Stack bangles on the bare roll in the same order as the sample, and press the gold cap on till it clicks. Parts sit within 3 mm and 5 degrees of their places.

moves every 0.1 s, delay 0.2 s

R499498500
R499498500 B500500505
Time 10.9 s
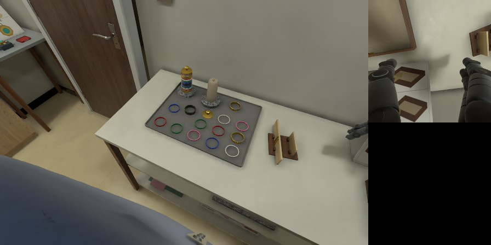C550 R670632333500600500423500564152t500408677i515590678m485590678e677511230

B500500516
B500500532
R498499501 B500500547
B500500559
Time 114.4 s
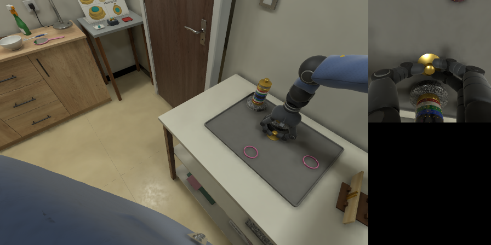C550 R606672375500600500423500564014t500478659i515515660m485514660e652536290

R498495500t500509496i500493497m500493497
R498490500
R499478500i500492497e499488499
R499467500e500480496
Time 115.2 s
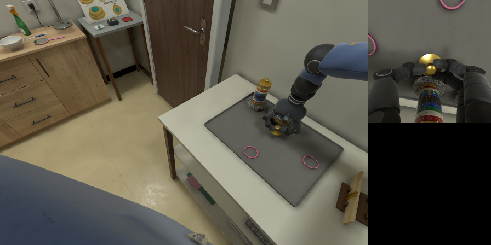C550 R606660375500600501423500564010t500482658i515516660m485515659e652528287

R512452516e495476497
R518458523500500501500e492482502
R523470529e488489509
R526483533e487497513
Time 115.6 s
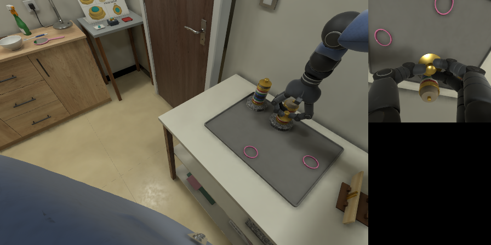C550 R609639379499600502423498564010t500482658i515516660m485515659e652515284

R522493529e487503516
R516499521e491506512
R508501510e495505507
hold
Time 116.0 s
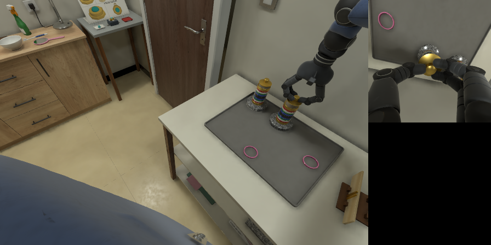C550 R619631391497600501423497564010t500482658i515516660m485514659e647512288

hold
R498498500501500500500
hold
R499500500
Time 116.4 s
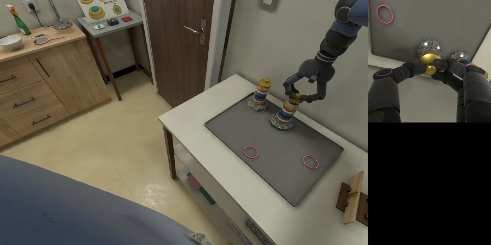C550 R621631394498600501423497564010t500482658i515516660m485514659e645513290

R499502500
R499504500
R499505501
R498505500
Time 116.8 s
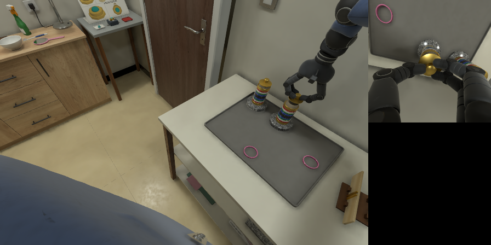C550 R621632394497600502423497564010t500482658i515516660m485514659e646513289

R498505500
R498505500
hold
hold
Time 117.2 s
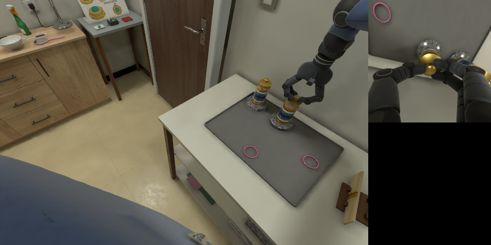C550 R621634394497600502423497564010t500482658i515516660m485514659e646515290

hold
R499501499
R499504499
R499505500
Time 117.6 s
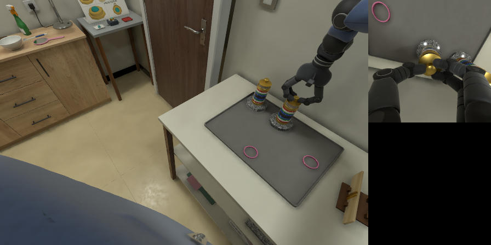C550 R621635394498600502423497564010t500482658i515516660m485514659e646516290

R499505500
R499506500
hold
hold
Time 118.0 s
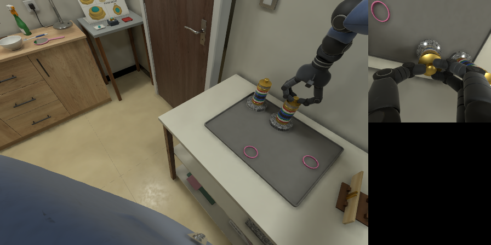C550 R622636395498600502423497564010t500482657i515516659m485514659e647516291

R499502499
R499499499
R499497500
R499496500
hold
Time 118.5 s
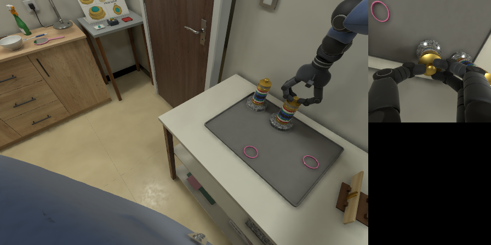C550 R621636394498600502423497564010t500482657i515516659m485514659e646516291

R498496499
hold
hold
R499498500t500506497i500493496m500495497
Rt500502499i500498499m500498499
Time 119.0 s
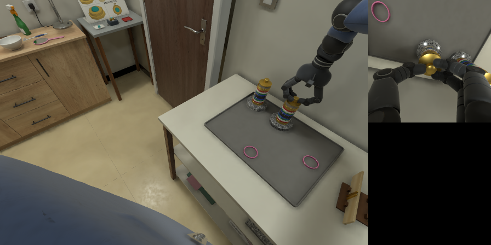C550 R621636394498600502423497564010t500482658i515516660m485515660e646516290

Rt500499500i500501500m500501500
Rt500498500i500502500m500502500
Rt500497500i500503500m500503500
Rt500496500i500504500m500504500
hold
Rm500503500
R498500499
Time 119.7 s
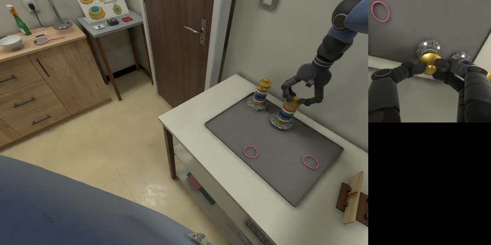C550 R621636394498600502423497564018t500478659i515520660m485518660e646516290

R498498499t500497500i500503500m500504500
R498489499t500489501i500511500m500512500
R498478499t500487502i500513501m500514501e496488500
R495465495e496478495
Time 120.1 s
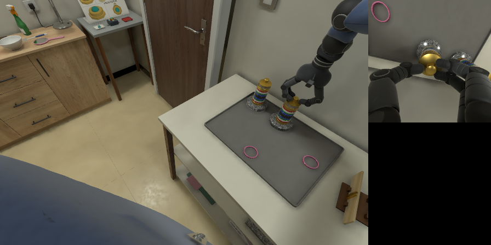C550 R621636394498600502423497564023t500476658i515522661m485521660e646516290

R490456489
R481460477
R475470468
R476483469e508488484
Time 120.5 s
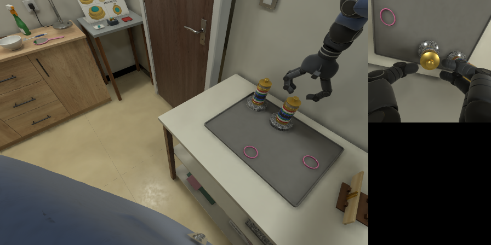C550 R620623392498600503423497564048t500464660i515534661m485535661e646507286

R481491477e502487490
R488497488e498492497
R494498496
hold
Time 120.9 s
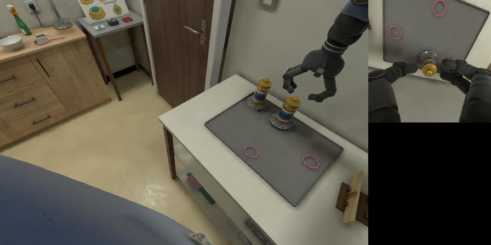C550 R611615381498600503423497564049t500463660i515535662m485535661e649500279

hold
hold
hold
hold
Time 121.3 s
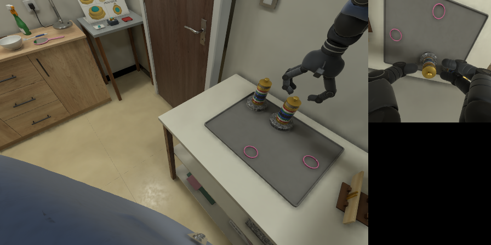C550 R610614379498600502423497564049t500463660i515535662m485535661e649499278

hold
hold
hold
hold
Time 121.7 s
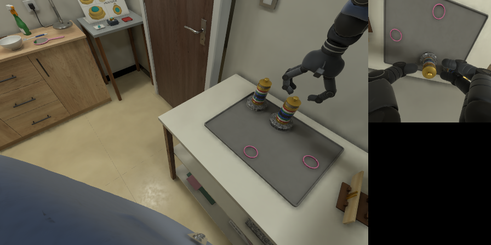C550 R610614379498600502423497564049t500463660i515535662m485535661e649499279

hold
hold
hold
hold
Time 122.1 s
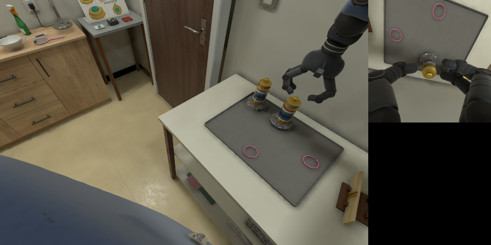C550 R610614379498600502423497564049t500463660i515535662m485535661e649499279

done
